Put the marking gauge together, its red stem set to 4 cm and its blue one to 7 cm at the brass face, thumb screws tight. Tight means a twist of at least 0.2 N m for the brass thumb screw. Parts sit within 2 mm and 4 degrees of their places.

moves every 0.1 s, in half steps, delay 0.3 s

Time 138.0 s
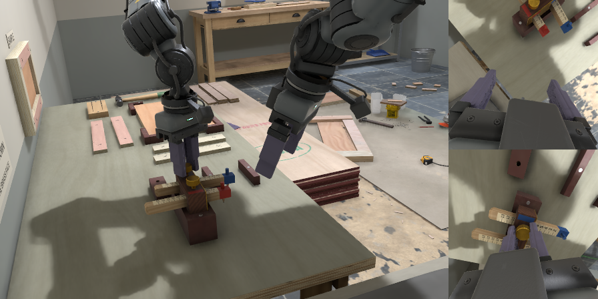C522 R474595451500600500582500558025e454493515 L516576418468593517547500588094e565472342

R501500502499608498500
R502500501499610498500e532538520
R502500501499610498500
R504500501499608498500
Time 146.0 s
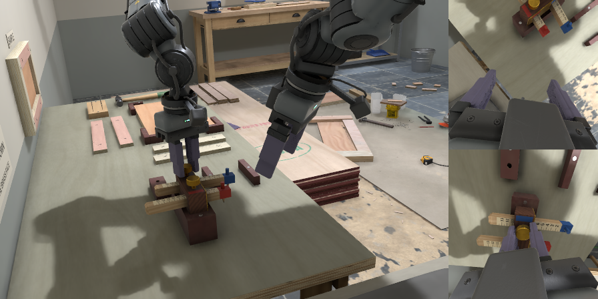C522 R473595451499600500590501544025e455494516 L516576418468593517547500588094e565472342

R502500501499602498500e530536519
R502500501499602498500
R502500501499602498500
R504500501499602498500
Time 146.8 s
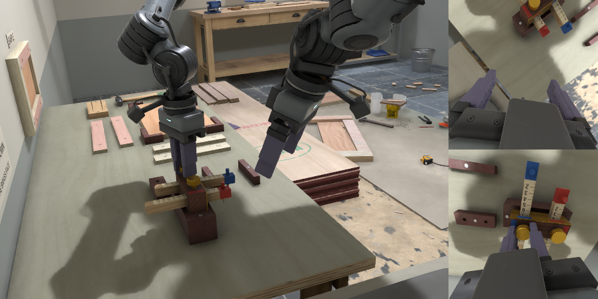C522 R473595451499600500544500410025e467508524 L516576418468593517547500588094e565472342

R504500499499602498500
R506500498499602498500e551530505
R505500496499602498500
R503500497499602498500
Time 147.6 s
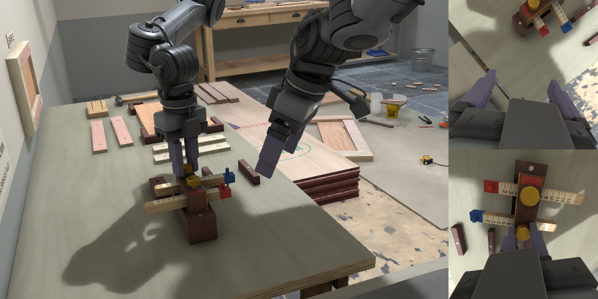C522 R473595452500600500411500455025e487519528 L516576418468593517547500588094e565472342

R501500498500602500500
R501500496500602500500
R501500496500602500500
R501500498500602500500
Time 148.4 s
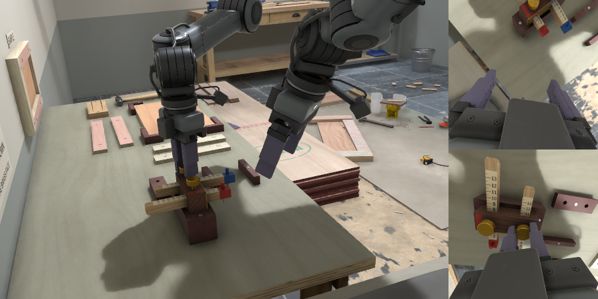C522 R474595452500600500454500589025e508525531 L516576418468593517547500588094e565472342

R500500500499514502500
R500500500500512500500
R500500500500512500500
R500500500500512500500
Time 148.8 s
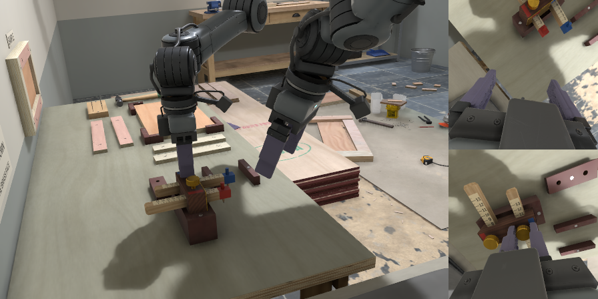C522 R474595451500600500484500599025e510525532 L516576418468593517547500588094e565472342

R500500500500510500500
R500500500500510500500
R500500500500512500500
R500500500500512500500
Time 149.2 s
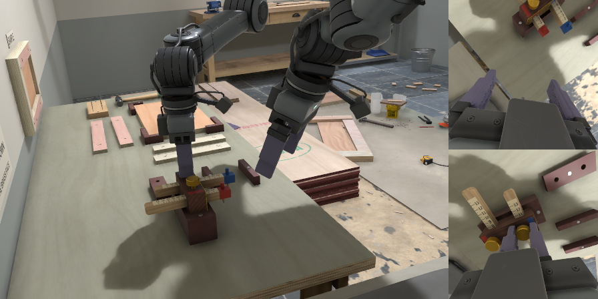C522 R474595451500600500492500600025e510525531 L516576418468593517547500588094e565472342

R500500500500512500500
R500500500500514500500
R500500500500514500500
R500500500500512500500
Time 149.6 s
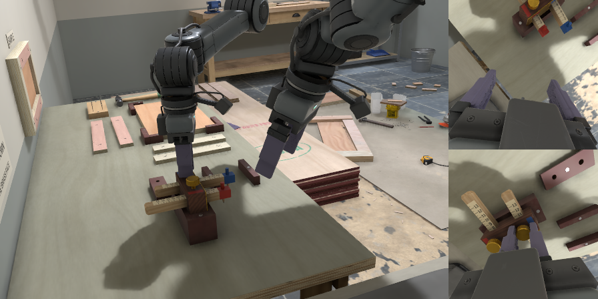C522 R474595451500600500500500600025e511525532 L516576418468593517547500588094e565472342

R500500500500512500500
R500500500500514500500
R500500500500514500500
R500500500500514500500
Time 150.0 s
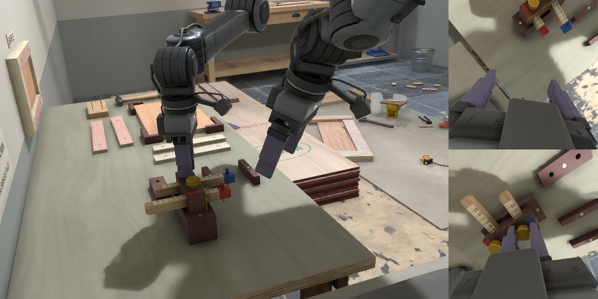C522 R474595451500600500507500600025e511525532 L516576418468593517547500588094e565472342

R500500500500514500500
R500500500500512500500
R500500500500514500500
R500500500500514500500
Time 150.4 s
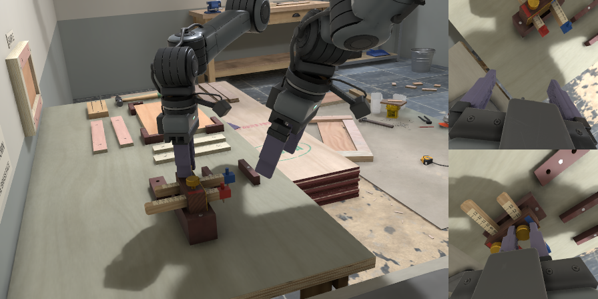C522 R474595451500600500516500599025e511525532 L516576418468593517547500588094e565472342

R500500500500514500500
R498500501500514500500
R500500500500512500500
R500500500500512500500
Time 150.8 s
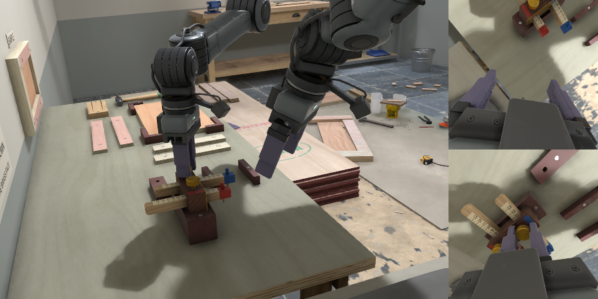C522 R474595451500600500524500597025e512525532 L516576418468593517547500588094e565472342

hold
hold
R500500500500502500516
hold
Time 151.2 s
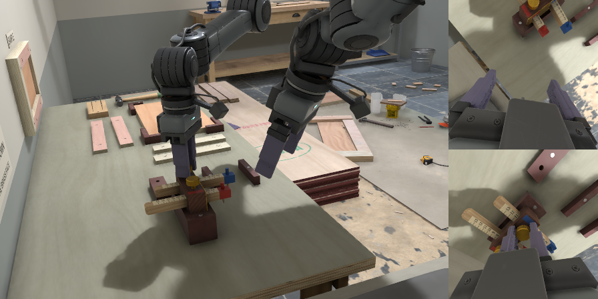C522 R473595451500600500530500595025e512525532 L516576418468593517547500588094e565472342

hold
hold
hold
hold
hold
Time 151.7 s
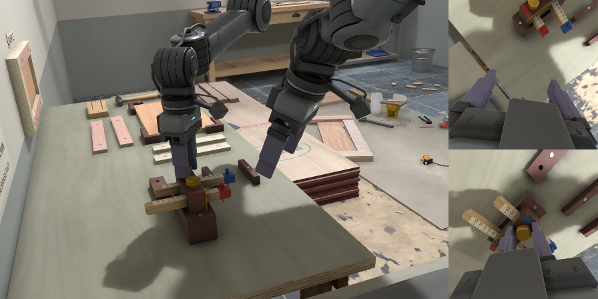C522 R473595451500600500531500595041e512525532 L516576418468593517547500588094e565472342

hold
R501476502
R500456500500498500500
R502460493500480500500
R505474482500458500500
R510484468500434500500
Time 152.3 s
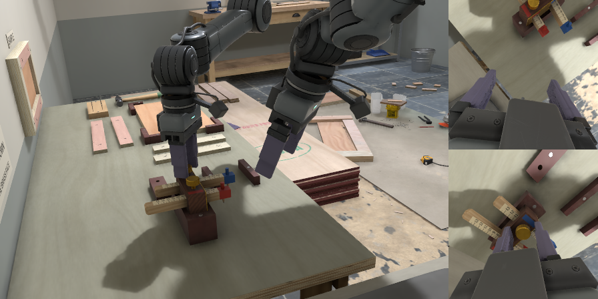C522 R474592451500600500531500595041e513525532 L516576418468593517547500588094e565472342

R513492457500418500500
R514500453500412500500
R515506455500414500500
R512514468500430500500e470490465
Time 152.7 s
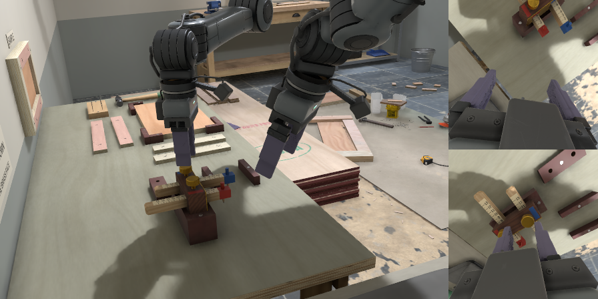C522 R475586446500600500493500600041e511525527 L516576418468593517547500588094e565472342

R507524479500450500500e468490475
R502536491499474498500
R501540498
R501526502500500500500
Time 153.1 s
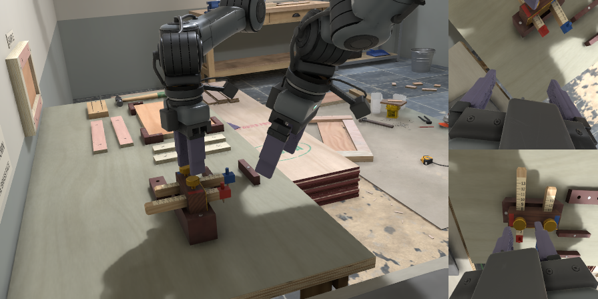C522 R478589438499600500439500579041e505523520 L516576418468593517547500588094e565472342

hold
R500502500
hold
R498500501500500500460
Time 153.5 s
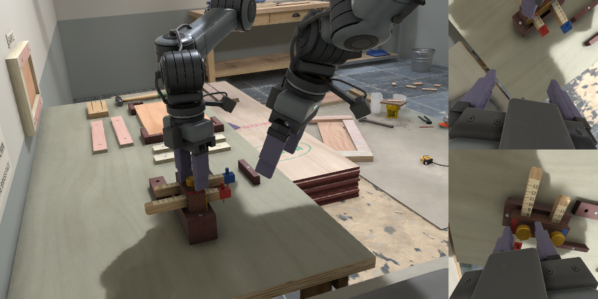C522 R478595437500600500433500574041e502522520 L516576418468593517547500588094e565472342

hold
hold
hold
hold
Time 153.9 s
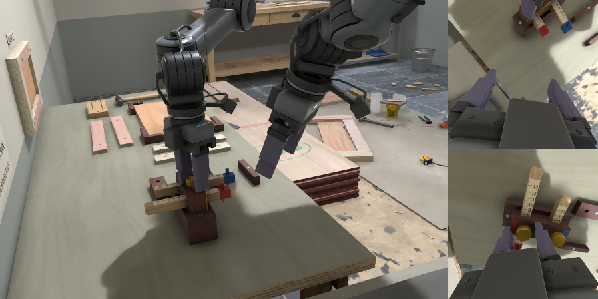C522 R478595437500600500433500574041e502522520 L516576418468593517547500588094e565472342

hold
R500500500500502500500
R500500500500506500500
R500500500500510500500
R500500500500512500500
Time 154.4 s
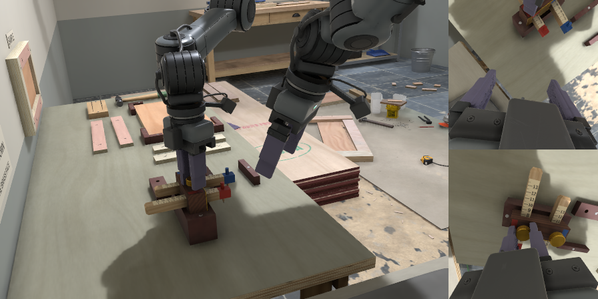C522 R478595437500600500433500574025e502522520 L516576418468593517547500588094e565472342

R500500500500512500500
R500500500500514500500
R500500500500514500500
R500500500500514500500
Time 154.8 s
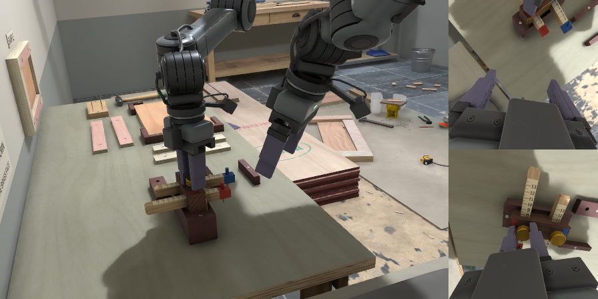C522 R478595437500600500437500578025e502522520 L516576418468593517547500588094e565472342

R500500500500514500500
R500500500500514500500
R500500500500514500500
R500500500500512500500
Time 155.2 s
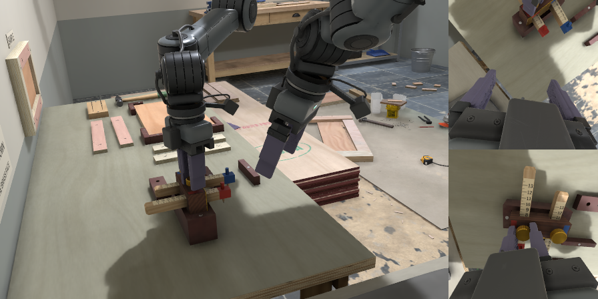C522 R478595437500600500444500583025e503522520 L516576418468593517547500588094e565472342

R500500500500512500500
R500500500500514500500
R500500500500512500500
R500500500500508500500
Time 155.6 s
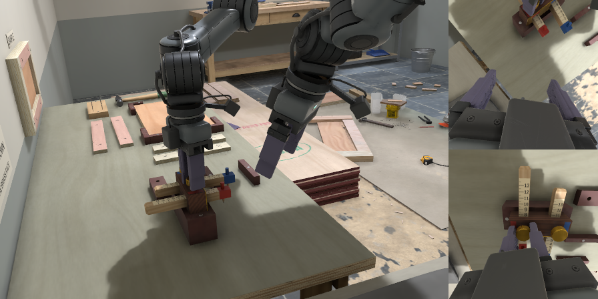C522 R478595437500600500450500587025e504523520 L516576418468593517547500588094e565472342

hold
hold
R500500500500502500516
hold
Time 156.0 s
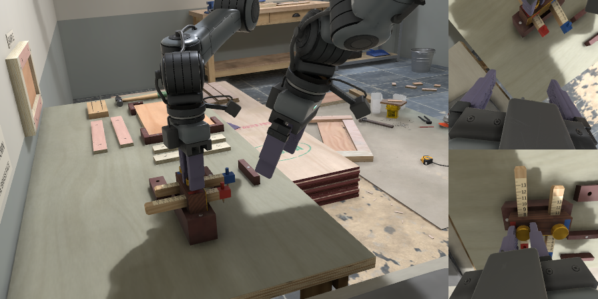C522 R478595437500600500456500590025e504523520 L516576418468593517547500588094e565472342

hold
hold
hold
hold
R500486500
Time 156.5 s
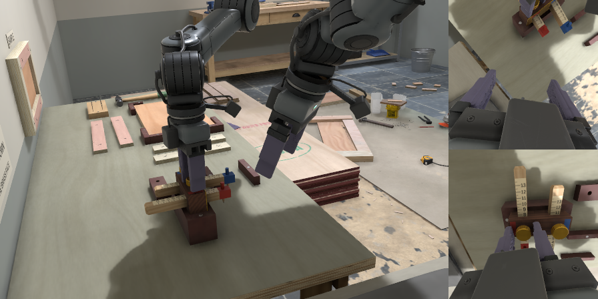C522 R478595437500600500456500590041e504523520 L516576418468593517547500588094e565472342

R500464500
R502452506500494500540
R502450516500480500540
R501448533500468500540
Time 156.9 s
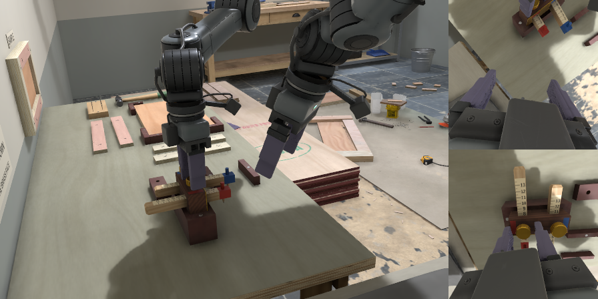C522 R478592437500600500457500590041e506523520 L516576418468593517547500588094e565472342

R502444553502458499540
R503444564502456499540
R501446566500458500528
R501452558500464500500
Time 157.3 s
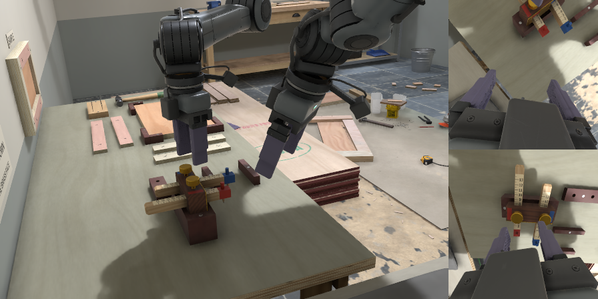C522 R478580444500600500437500578066e515524524 L516576418468593517547500588094e565472342

R502462547502474499500e556492491
R502476529502484499500e536494488
R499490511
hold
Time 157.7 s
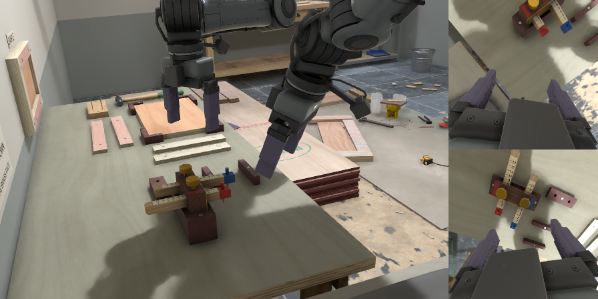C522 R479569457500600499419500559094e529524525 L516576418468593517547500588094e565472342

hold
hold
R502500499
hold
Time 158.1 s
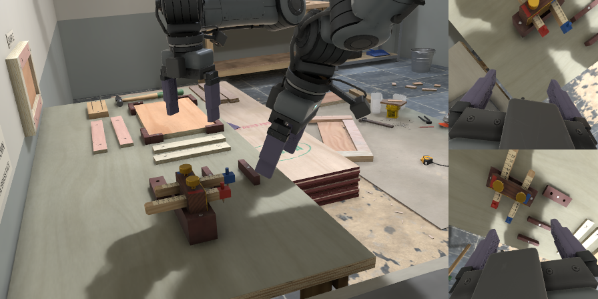C522 R479568459500600500418500557094e531523524 L516576418468593517547500588094e565472342

hold
hold
hold
hold
hold
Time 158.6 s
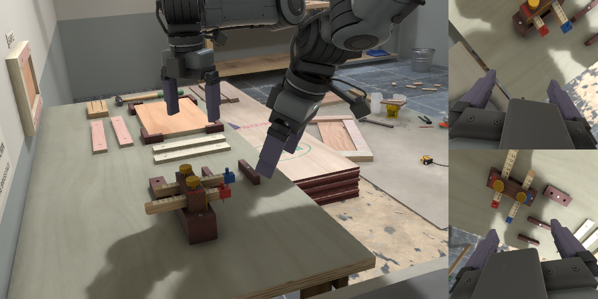C522 R479568459500600500418500557094e531523524 L516576418468593517547500588094e565472342

hold
hold
hold
hold
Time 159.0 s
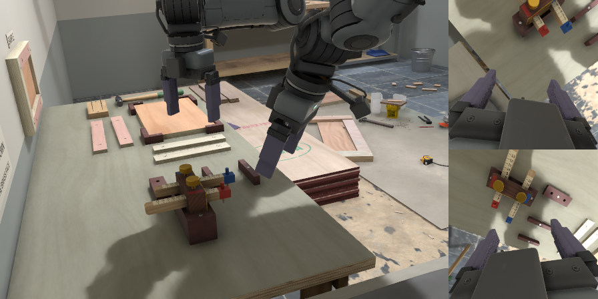C522 R479568459500600500418500557094e531523524 L516576418468593517547500588094e565472342

hold
hold
hold
hold
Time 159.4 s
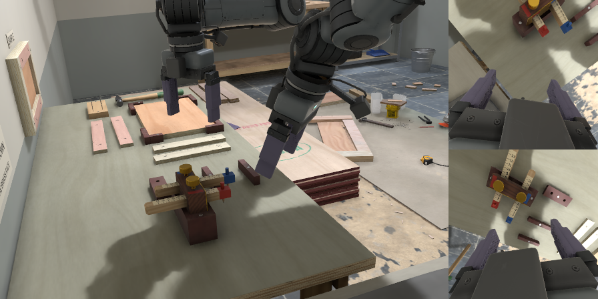C522 R479568459500600500418500557094e531523524 L516576418468593517547500588094e565472342

done
